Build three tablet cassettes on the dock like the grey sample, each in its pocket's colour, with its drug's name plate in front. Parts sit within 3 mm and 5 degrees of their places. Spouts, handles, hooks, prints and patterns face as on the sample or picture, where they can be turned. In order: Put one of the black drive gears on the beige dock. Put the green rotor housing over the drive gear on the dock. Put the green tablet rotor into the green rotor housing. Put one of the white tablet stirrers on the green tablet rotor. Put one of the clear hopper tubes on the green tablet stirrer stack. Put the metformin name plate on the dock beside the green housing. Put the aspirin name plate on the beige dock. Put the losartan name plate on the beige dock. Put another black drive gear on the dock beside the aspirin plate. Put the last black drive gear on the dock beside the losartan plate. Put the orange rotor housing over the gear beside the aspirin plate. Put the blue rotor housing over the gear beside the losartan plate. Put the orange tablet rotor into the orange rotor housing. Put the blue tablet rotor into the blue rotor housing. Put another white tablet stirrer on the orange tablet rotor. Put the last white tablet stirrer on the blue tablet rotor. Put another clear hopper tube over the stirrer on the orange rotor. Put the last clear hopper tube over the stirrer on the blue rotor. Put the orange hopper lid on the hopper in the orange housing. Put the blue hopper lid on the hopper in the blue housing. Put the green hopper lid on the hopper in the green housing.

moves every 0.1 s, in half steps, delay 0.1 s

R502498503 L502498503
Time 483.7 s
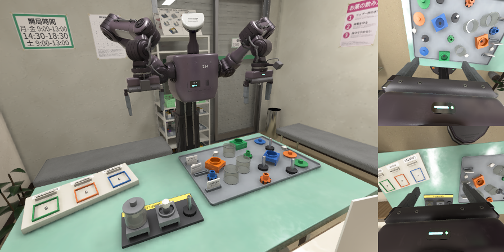C520 R457546417500600500591500541110e416464481 L573548450500600500409500459110e598468521

B500498504
B500493514
R499498503 L499500503 B499487527
B499480540
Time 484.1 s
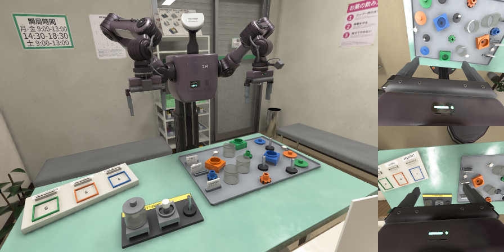C520 R461546414500600500589500545110e417464476 L575548452500600500411500455110e597468524

B500474551
B500470560
B500467567
B500465572
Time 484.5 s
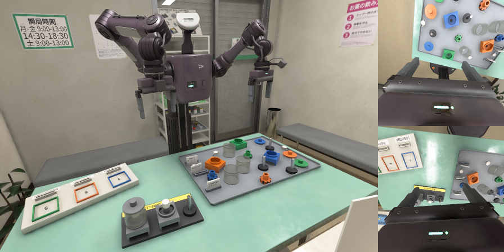C520 R475546404500600500580500560110e421464457 L580548461500600500420500440110e589468536

B500464574
B500464572
B500466569
B500469563
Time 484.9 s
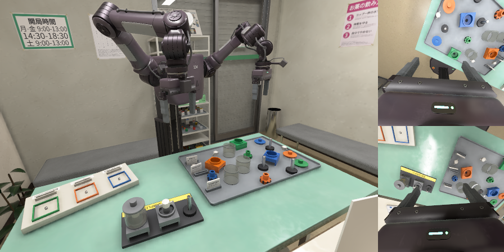C520 R492546396500600500567500574110e428464440 L584548473500600500433500426110e580468547

B500473555
B500478545
B499484533
B499490520
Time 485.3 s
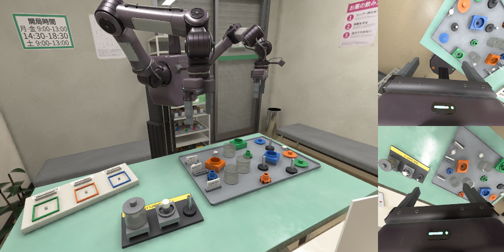C520 R508546392500600501554500584110e438464424 L586548482500600500446500416110e570468555

B500496508
hold
hold
hold
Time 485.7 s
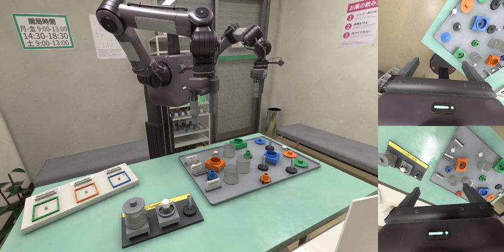C520 R510546392500600500552500585110e440464421 L586548484500600500448500415110e567468557

hold
hold
R498494504 L498494504
R500482504e508484498 L500482504e500486496
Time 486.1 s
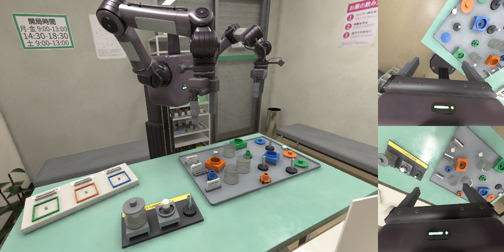C520 R510546391500600500552500585110e440464421 L586548484500600500448500415110e567468557

R500466504e508466498 L500468504e502470495
R499454503e509456500 L499456503e502460495
R498446504e508454502 L498448504e497456495
R498448504e508454502 L498448504e496456493
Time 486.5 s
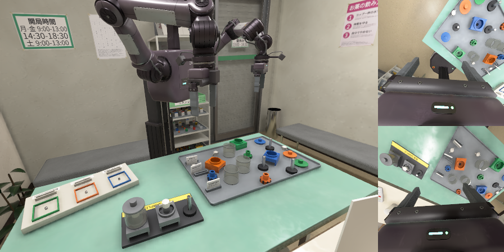C520 R510538391500600500552500585110e440458421 L587540484500600500448500415110e567462557

R498456504e509458500 L498456504e499460494
R499458503e508460498 L499460503e501462493
R499458503e508460498 L499460503e502462495
R500460504e508460498 L500460504e502462495
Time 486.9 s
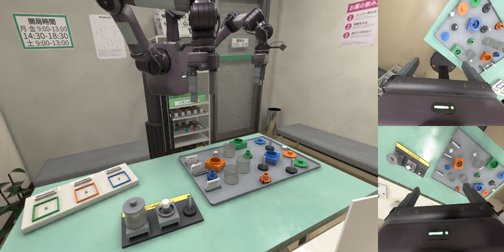C520 R510528391500600500552500585110e440448421 L586530484500600500448500415110e567452557

R498460505e508460498 L500460504e502462495
R498464504e507460496 L498464504e502464495
R498472504e508466493 L498474504e506468494
hold
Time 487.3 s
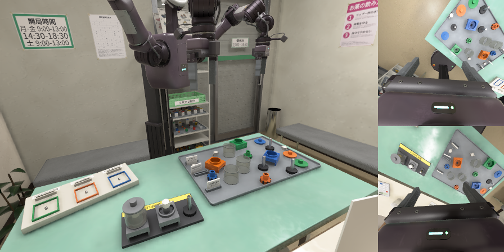C520 R510520391500600500552500585110e440439421 L586522484500600500448500415110e567443557

hold
hold
hold
hold
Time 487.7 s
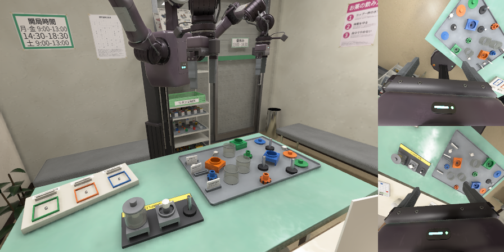C520 R510520391500600500552500585110e440437420 L587522484500600500448500415110e567442557

hold
R497496502
R493498495501502497500 L499498503
R489498488502504495500
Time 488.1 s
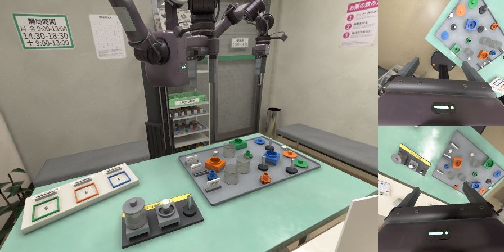C520 R510519391501600501553499585110e439437420 L586522484500600500448500415110e567441557

R482496480502508495500
R476496474502510492500
R470500471503510489500
R465504467505512488500
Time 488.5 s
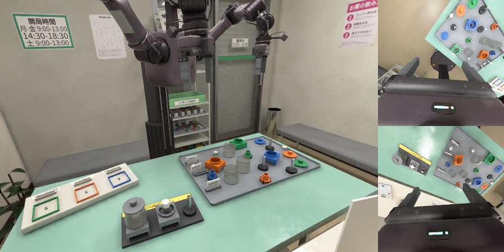C520 R505519385507600503558494581110e432441419 L586522484500600500448500415110e567441557

R461510464506512487500e461526492
R460516465507514484500e458534491
R461526467509514483500
R461536472511512482500
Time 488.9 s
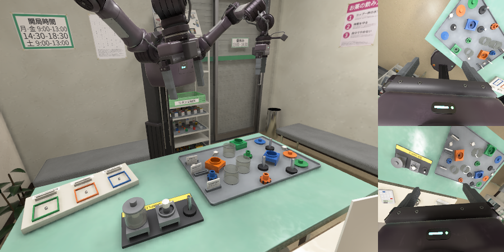C520 R497523377517598507564484575110e425447418 L586522484500600500448500415110e567441557

R467548478513510483500
R475558484513508483500e468572479
R485568495515506482500e474580478
R499578507518502483500e486586476
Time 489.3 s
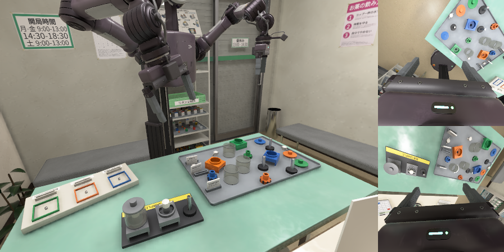C520 R491537372533593517565464567110e413465413 L586522484500600500448500415110e567441557

R515586519516498484500e495592475
R534590531516492484500e512598472
R552592544517486486500e531596469
R567594554514480488500e545596470
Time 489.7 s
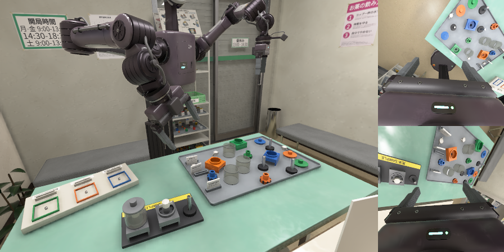C520 R497554376542586529558450564110e413480409 L586522484500600500448500415110e567441557

R579594566511472487500e559592474
R587586572506466487500e575582474
R595576577500460488500e588568477
R592570586499458489500e596558482
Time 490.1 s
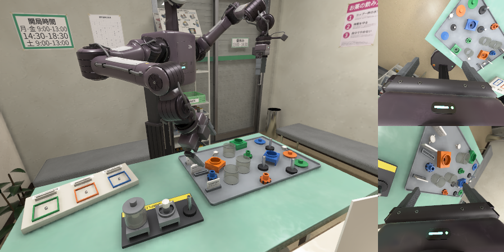C520 R517577392540579547533440573110e430503402 L586522484500600500448500415110e567441557

R592558586494456490500e604540485
R587550584489454493500e610528491
R581540578484452493500e613514496
R574532570483450494500e613504505
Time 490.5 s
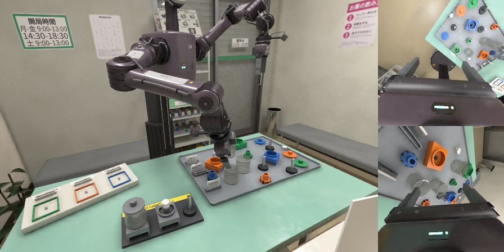C520 R535588408529579554505443582110e447508400 L587522484500600500448500415110e567441557

R569522557478450494500e613496512
R561518546474452494500e607486515
R556510535472454495500e597472521
R551502524470456496500e596470524
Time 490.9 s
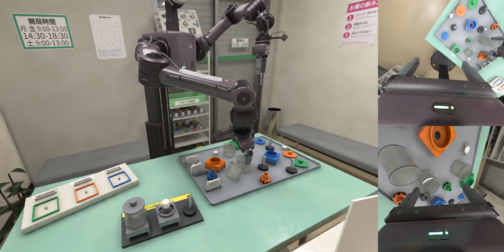C520 R550593419513587547470458586110e470507402 L587522484500600500448500415110e567441557

R547494510470458496500e587464529
R544490500470462496500e575462531
R542486492470464496500e572460533
R536482486471468498500
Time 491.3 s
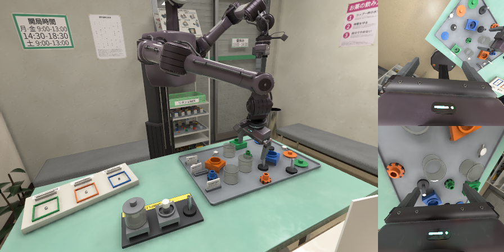C520 R561592421503596529443478579110e488499407 L587522484500600500448500415110e567441557

R534476483472472500500
R528476484476476498500e545468530
R525476483478480498500
R520480486481484499500
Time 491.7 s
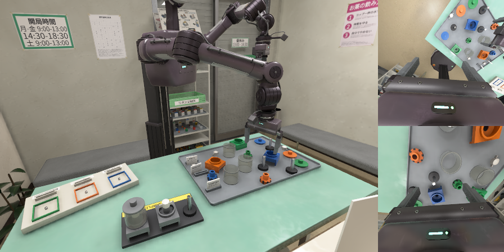C520 R569587416500600508426495567110e500490414 L587521484500600500448500415110e568440557

R515484489486488499500
R508486491490492499500
R504492495
hold
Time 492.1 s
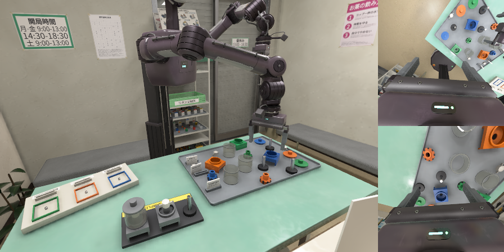C520 R572584414500600500422500562110e502488416 L587522484500600500448500415110e568441557

R497498502500500500500
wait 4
R498496504
R496496505
hold
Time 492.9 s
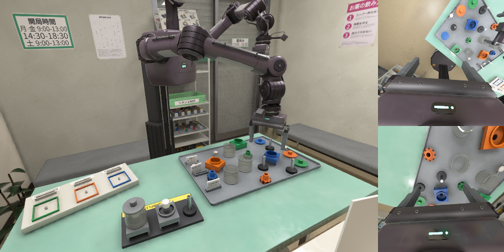C520 R572584414500600500422500562110e502488416 L587522484500600500448500415110e568441557

hold
R497500502500500500460
R497508502500500500460
R497516502498500501460
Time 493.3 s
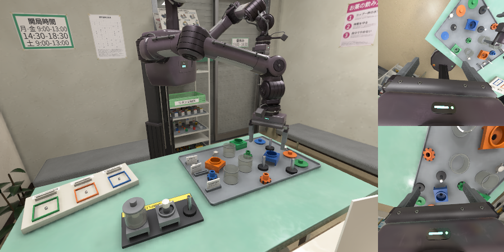C520 R572584414500600500422500562110e502488416 L587522484500600500448500415110e568441557

R497520502
R498522501500500500460
R498522501499500498460
R498520504499500498460
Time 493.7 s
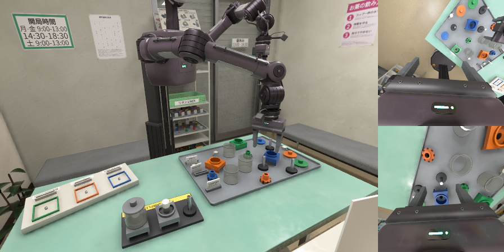C520 R572589414500600500422500562070e503490417 L587522484500600500448500415110e568441557

R497520502500500500460
R497518502500500500471
R497512502
hold
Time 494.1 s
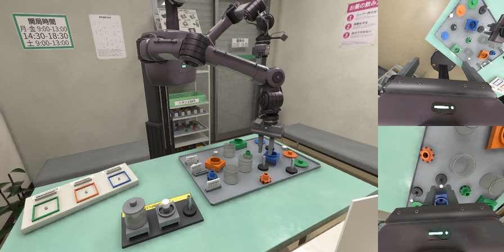C520 R572594414500600500422500562026e504493418 L587522484500600500448500415110e568441557

hold
hold
R495508503
R494520506
R495530503
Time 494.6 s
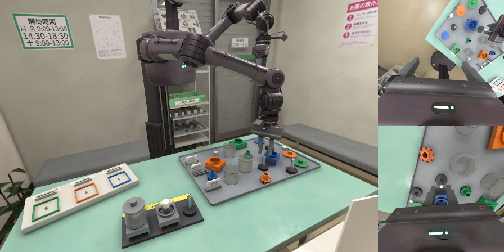C520 R572595414500600500422500562026e504494418 L587522484500600500448500415110e568441557

R497532502
R498526504
R498514504
R497504502
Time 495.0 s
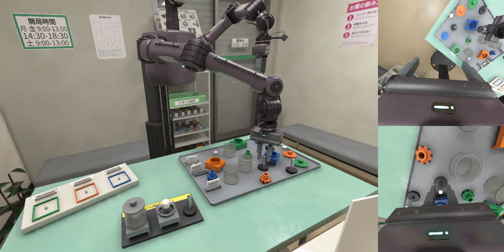C520 R572602414500600500422500562026e505498420 L587522484500600500448500415110e568441557

hold
hold
R497498502500500500481
hold
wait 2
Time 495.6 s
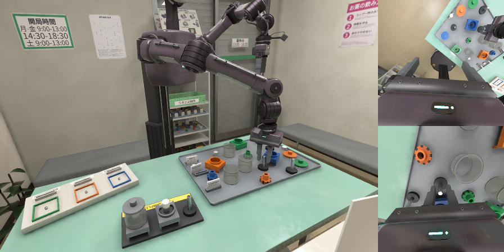C520 R571603414500600500422500562026e505498420 L587522484500600500448500415110e568441557

hold
hold
R497496502 L498498505
R497482502 L504498516
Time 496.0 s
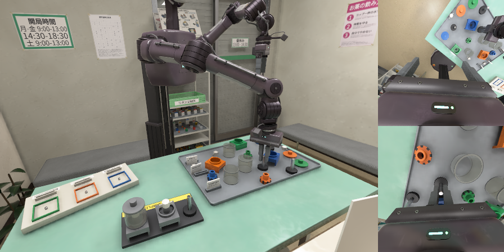C520 R571603414500600500422500562011e505498420 L587522484500600500448500415110e568441557

R497464502 L511498531
R488438500 L521500553
R476418498 L529500571
R448418490e451448459 L536498583e504502560
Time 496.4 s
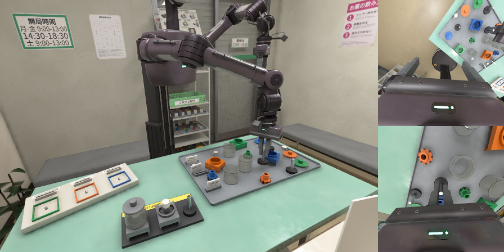C520 R569590414500600500422501562011e500491415 L592522494500600500448500415110e569441567

R424432483501498502500e432454453 L540498590e499502563
R407456477e420470451 L538498591e498506561
R397480473e413486455 L537498589e498510557
R394496471e408494463 L537498582e498510549
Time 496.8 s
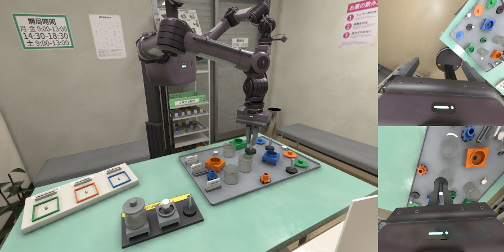C520 R553580410500600500421500562011e487484406 L599522512500600500448500415110e569442579

R395500472500498500500e407498470 L534500573e497508539
R395502472e404500476 L525500557
R395502472 L516498539
R395502472 L506498519
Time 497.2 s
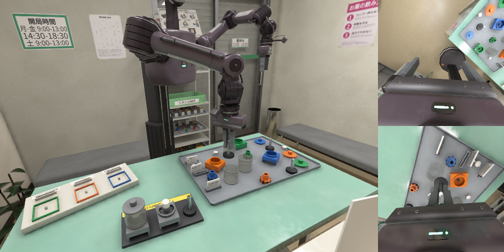C520 R527580402500600500421501561011e458483398 L607522527500600500448500415110e568443591

R394502471
R394502471500498500500
R395502472
R396502474
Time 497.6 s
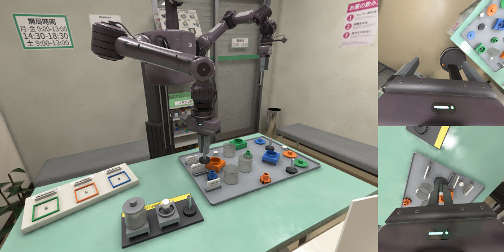C520 R504581396501600500420501560011e434486400 L607522527500600500448500415110e568444591

R396502474501498502500
R396500474
R397500473e416524546
R396502474e420526550
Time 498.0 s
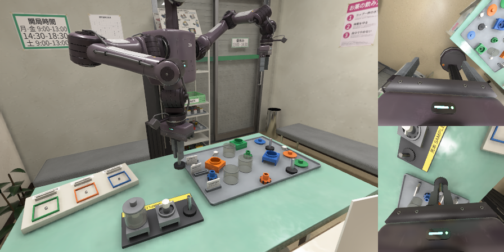C520 R484582390500600501420500559011e418489406 L607522527500600500448500415110e568444591

R396502474498498501500e431514548
R396502474e440494548
R396502474e448478546
R397500473e457474543 Le503498494
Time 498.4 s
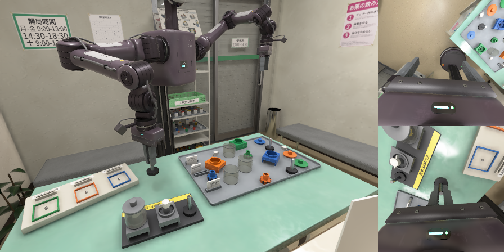C520 R458583383500600500419500559011e399490420 L607521527500600500448500415110e568444590

R397500473500498500500e464470541
R396500474e469474538
R395500472e477482532
R395500472498500501500 L498498504
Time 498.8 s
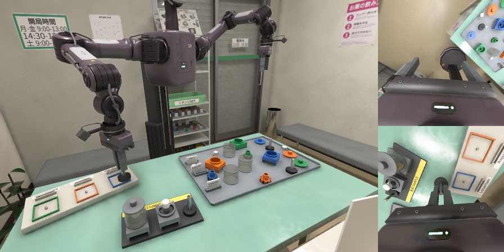C520 R435583377500600500418500558011e391485429 L607522527500600500448500415110e568444590

R397500473
R397502476500498500500
R397502476
R396502474
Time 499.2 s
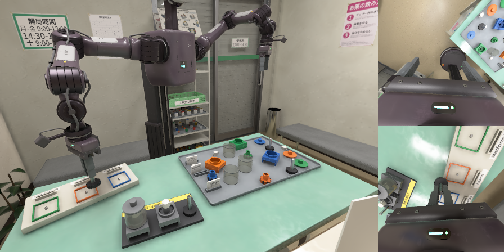C520 R415584371500600500418500557011e389483433 L607522527500600500448500415110e568444590

R396506474498500501500e502500496
R398512475e508510486
R403518475
R419526479
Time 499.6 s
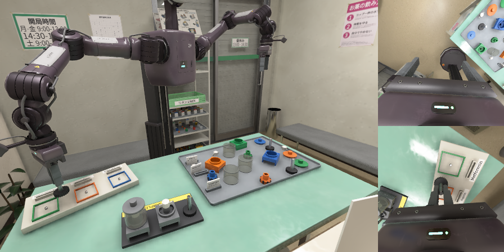C520 R392586365501600500418500557011e389482432 L607521527500600500448500415110e568444590

R439532486
R467528494
R486518499
R497508502
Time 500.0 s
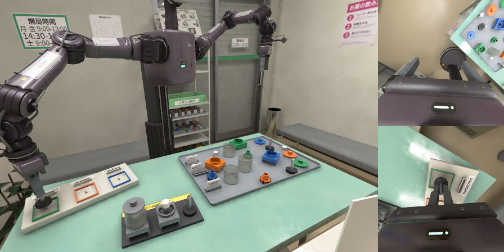C520 R381593362500600500418500557011e393485427 L607522527500600500448500415110e568444590

R499504503
hold
hold
hold
hold
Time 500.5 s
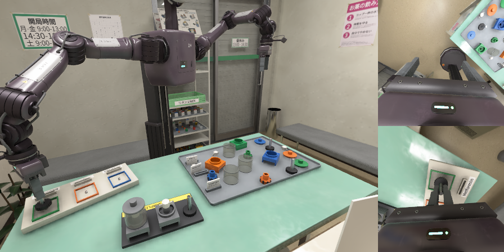C520 R380594362500600500418500557011e394486426 L607522527500600500448500415110e568444590

hold
R501496506 L499498507
hold
hold
hold
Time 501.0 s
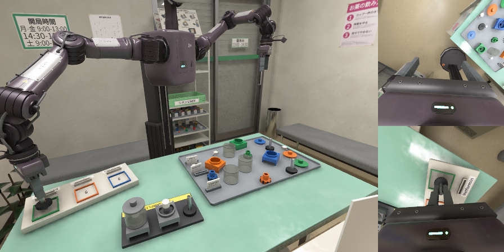C520 R381594362500600500418500557011e393486426 L607521528500600500448500415110e568444591

L499500503
R501500502
R501504502
R501506502500498500500
R501506502
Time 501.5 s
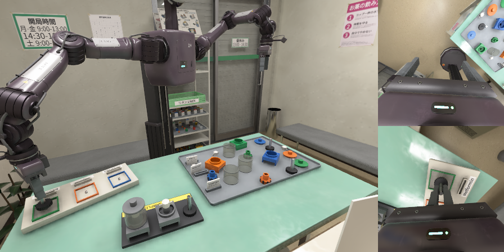C520 R381594362500600500418500557011e393486426 L607521528500600500448500415110e568444591

R499506503
R499506503
R499506503
R499506503
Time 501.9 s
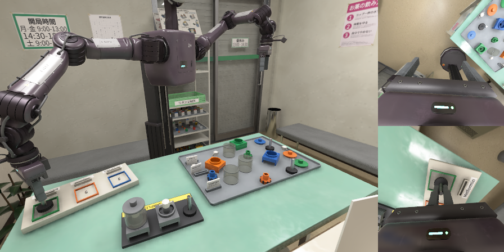C520 R381597362500600500417500556011e394487425 L607521528500600500448500415110e568444591

R499506503
hold
hold
hold
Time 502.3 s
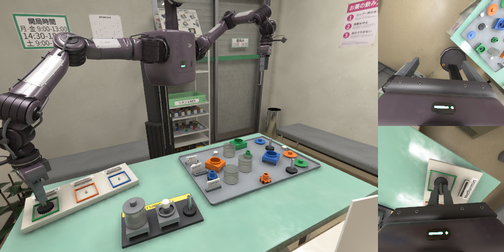C520 R381598362500600500417500556011e395487425 L607521528500600500448500415110e568444591

R499502503500500500540
R499502503500500500540
R499502503500500500540
R501500502500500500540
R499498503500500500540
